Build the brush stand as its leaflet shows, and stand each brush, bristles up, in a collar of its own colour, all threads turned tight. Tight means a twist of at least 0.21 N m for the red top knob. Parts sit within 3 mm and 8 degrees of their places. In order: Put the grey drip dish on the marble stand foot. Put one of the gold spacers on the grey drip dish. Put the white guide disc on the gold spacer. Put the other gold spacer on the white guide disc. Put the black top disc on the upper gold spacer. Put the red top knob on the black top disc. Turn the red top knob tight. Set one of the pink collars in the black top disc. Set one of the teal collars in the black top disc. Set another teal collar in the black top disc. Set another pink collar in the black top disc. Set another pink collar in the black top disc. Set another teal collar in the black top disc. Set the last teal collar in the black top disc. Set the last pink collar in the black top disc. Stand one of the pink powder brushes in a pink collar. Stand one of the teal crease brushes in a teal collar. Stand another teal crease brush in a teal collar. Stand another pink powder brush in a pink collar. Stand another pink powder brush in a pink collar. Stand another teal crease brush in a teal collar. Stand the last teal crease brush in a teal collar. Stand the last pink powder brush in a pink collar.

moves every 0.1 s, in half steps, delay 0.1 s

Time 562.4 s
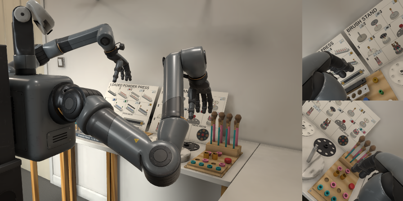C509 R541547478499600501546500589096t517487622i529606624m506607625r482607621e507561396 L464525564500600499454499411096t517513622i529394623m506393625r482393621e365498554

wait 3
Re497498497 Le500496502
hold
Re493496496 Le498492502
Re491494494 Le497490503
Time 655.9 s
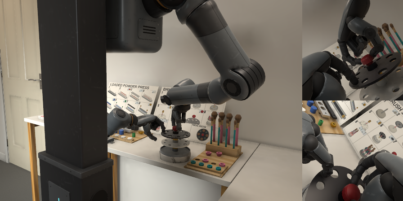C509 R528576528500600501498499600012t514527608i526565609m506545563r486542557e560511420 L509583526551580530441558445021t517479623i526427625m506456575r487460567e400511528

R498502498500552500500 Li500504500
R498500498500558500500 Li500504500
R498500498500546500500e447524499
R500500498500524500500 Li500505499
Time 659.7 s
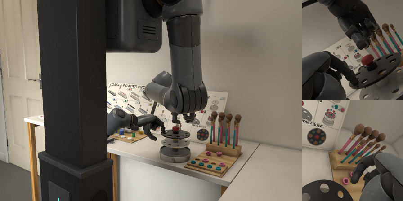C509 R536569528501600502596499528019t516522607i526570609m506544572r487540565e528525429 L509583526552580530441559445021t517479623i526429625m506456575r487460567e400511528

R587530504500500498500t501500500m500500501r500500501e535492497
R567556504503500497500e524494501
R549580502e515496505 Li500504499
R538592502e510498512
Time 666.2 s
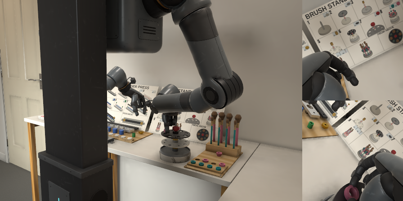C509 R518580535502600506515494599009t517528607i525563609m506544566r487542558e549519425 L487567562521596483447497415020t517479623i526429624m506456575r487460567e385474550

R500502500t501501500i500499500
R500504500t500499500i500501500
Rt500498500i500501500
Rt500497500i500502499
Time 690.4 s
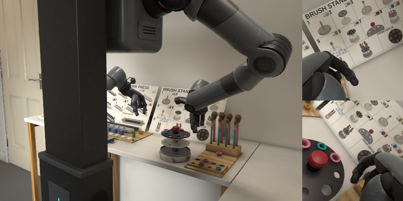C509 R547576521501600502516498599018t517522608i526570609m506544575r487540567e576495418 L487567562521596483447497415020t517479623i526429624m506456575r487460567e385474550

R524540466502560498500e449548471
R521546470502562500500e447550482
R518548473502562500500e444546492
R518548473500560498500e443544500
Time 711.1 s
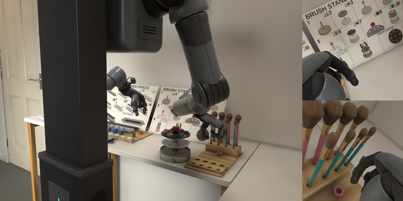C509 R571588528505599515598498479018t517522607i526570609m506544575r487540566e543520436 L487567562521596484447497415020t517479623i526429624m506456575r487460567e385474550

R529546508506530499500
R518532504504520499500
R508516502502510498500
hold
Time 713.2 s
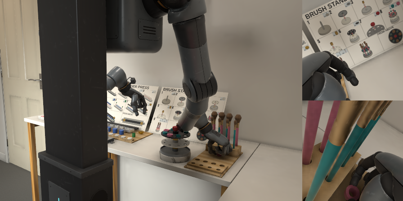C509 R578605529509598517591499460010t517527607i525562609m506544572r487540564e538519451 L487567562521596483447497415020t517479623i526429624m506456575r487460567e385474550

R500498500m500500497r500500497
R500490500m500500497r500500497
R498480500m500500497r500500497
R491468494500496502500
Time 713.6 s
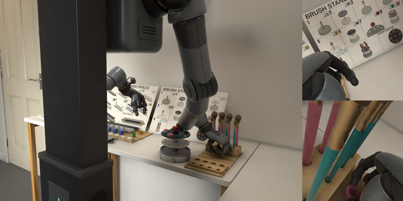C509 R578604530509598517592499460008t517528607i525562609m506544569r487540561e538519450 L487567562521596483447497415020t517479623i526429624m506456575r487460567e385474550

R483456486500494500500t500502499m500500497r500501499
R464440476500488500500e510510435
R447428468500484500500
R438426466500482500500m500501500r500501499
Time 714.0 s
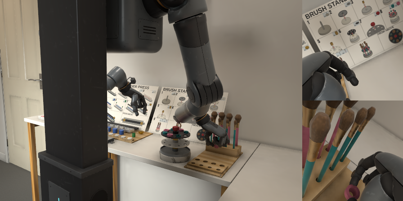C509 R572593526507598518594500466008t517528607i525563609m506544565r487541559e540521440 L487567562521596483447497415020t517479623i526429624m506456575r487460567e385474550

R431430469500480500500
R423444477498480500500
R417460488498480500500e490502471
R412474500500480500500e488504487
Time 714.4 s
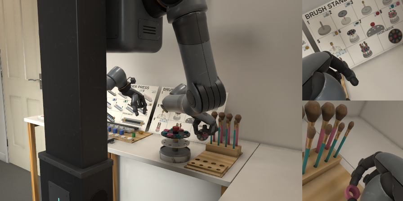C509 R556579520504598519598499480009t517528607i525563609m506545565r487542558e538522426 L487567562521596483447497415020t517479623i526429624m506456575r487460567e385474550

R415486504500482500500e482506498
R429496505500486500500e481506504
R450500506500490500500e484504507
R474502505e493502505
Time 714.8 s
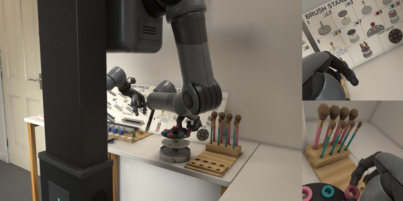C509 R540576520503598519600499492009t517528607i525563609m506545566r487542558e535523424 L487567562521596483447497415020t517479623i526429624m506456575r487460567e385474550

hold
R500500500
hold
R500502498500500502500
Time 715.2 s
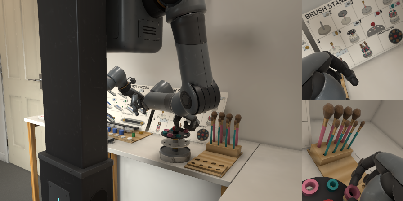C509 R538576521502598519600499493009t517528607i525563609m506545566r487542558e534524425 L487567562521596483447497415020t517479623i526429624m506456575r487460567e385474550

R500510498
R498518498499500504500
R498520498
R500516500
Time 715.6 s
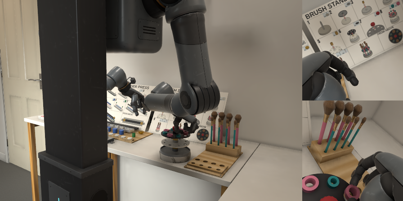C509 R538578520501598519600501493009t517528607i525563609m506545566r487542558e533524425 L487567562521596483447497415020t517479623i526429624m506456575r487460567e385474550

R500510500
hold
hold
hold
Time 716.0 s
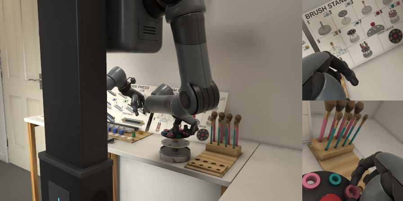C509 R537581521500598519600501493009t517528607i525563609m506545566r487542558e533524425 L487567562521596483447497415020t517479623i526429624m506456575r487460567e385474550

Rt500501499i500497499
R500504500t499500500i500499500
Rt500499500i500501500
Rt500498500i500502500
Rt500497500i500503500
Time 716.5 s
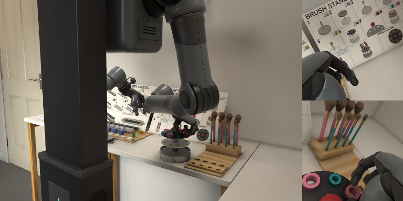C509 R537581521500598519600501493009t517528607i525563609m506545566r487542558e533524425 L487567562521596483447497415020t517479623i526429624m506456575r487460567e385474550

R500500500t500496501i500503500
R500486498t500495501i501505500
R503472497t500495500
R514458493t500499500m500500502r500499502
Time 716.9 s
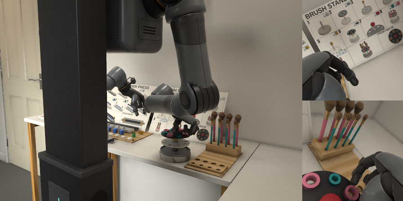C509 R537580520500598519600501493015t518524608i526567609m506545566r487542558e533524425 L487567562521596483447497415020t517479623i526429624m506456575r487460567e385474550

R524452485t500501500m500499505r500499505
R529460482m500499507r500499505e521492478
R526476483r500499506
R516488491m500500504
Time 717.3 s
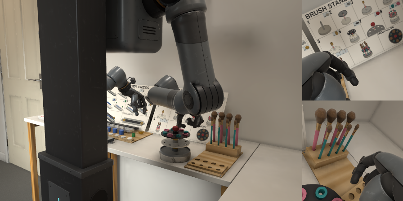C509 R541571517500598519600501493017t518523608i526569608m506544570r487541562e536523421 L487567562521596483447497415020t517479623i526429624m506456575r487460567e385474550

Rr500500503
R500500500m500500502
hold
Ri500500501
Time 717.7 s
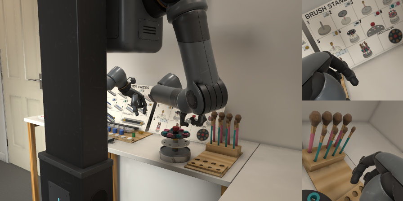C509 R544569516500598519600501493017t518523608i526569608m506544574r487540566e537522419 L487567562521596483447497415020t517479623i526429624m506456575r487460567e385474550

Rt499498504i500504506
Rt499489512i501515514
Rt499476515i502528515
Rt500471511i502530508
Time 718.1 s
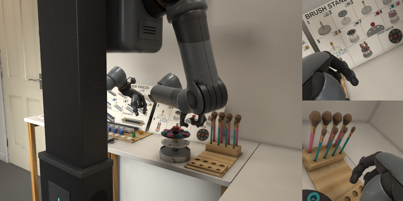C509 R544569516500598519600501493019t517522610i526572613m506544575r487540566e537522419 L487567562521596483447497415020t517479623i526429624m506456575r487460567e385474550

Rt501475503
hold
Rt500494498i500502499
hold
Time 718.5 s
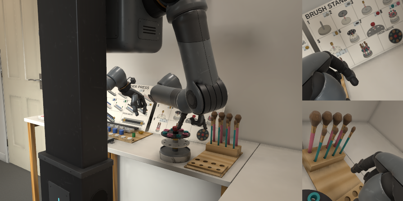C509 R544569516500598519600501493068t517489623i529605624m506544575r487540566e537522419 L487567562521596483447497415020t517479623i526429624m506456575r487460567e385474550

R504500499500498500500t500502501i500498501
R519500498502492500500t500508502i500494501
R537500498502484502500t500513502i499490500
R560502497503474505500t500516501i499489500
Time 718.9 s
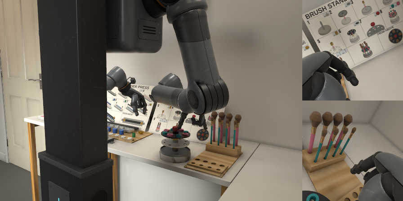C509 R545569516500598519600501496066t517490623i529601625m506544575r487540566e538522418 L487567562521596483447497415020t517479623i526429624m506456575r487460567e385474550

R579500496505468505500i499491499e565466457
R585502494505464507500t500510500i499490500e569458455
R587500496505464507500t500511500i499489500e566452459
R585500496505464505500t500512500i499488500e561450464
